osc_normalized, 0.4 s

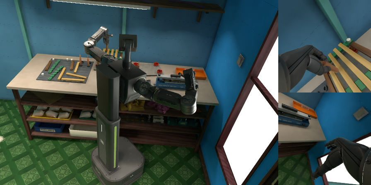R 451 -300 276, 0 0 -100, 100 0 0, 81, tips 13 -10 103, 18 89 104, 3 90 105, -11 90 102, -24 88 86. L 344 736 267, 0 0 -100, -68 -74 0, 13, tips 13 -25 105, 19 -49 106, 3 -52 105, -11 -44 102, -23 -45 92. Base. Camera -743 -1029 1184, 54 60 -59, 78 -62 8

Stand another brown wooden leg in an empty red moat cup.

[0.000, 0.000, 0.000, 0.000, 0.000, 0.000, -1.00, 0.000, 0.000, 0.000, 0.000, 0.000, 0.000, 0.000, 0.000, 0.000, 0.000, 0.000, 0.000, 0.000, 0.000, 0.000, 0.394, -0.438, 0.003, -0.002, -0.007, -0.160, 0.99, 0.000, 0.000, 0.000, 0.000, 0.000, 0.000, 0.000, 0.000, 0.000, 0.000, 0.000, 0.000, 0.000, 0.000, 0.000, 0.000, 0.000, 0.000]
